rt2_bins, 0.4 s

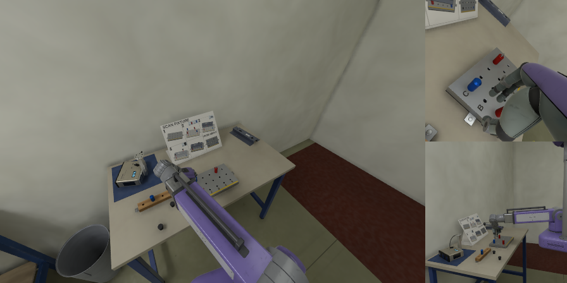R 583 130 117, 0 -2 -100, 36 -93 2, 33, tips 15 24 122, 24 72 123, 6 71 123, -8 32 78, -18 32 70. Base. Head -16 39. Camera 38 148 840, 74 -22 -63, -28 -96 0

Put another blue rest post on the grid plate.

0 138 149 127 127 128 184 164 128 128 128 128 128 128 128 128 128 128 128 128 128 128 128 128 128 128 128 128
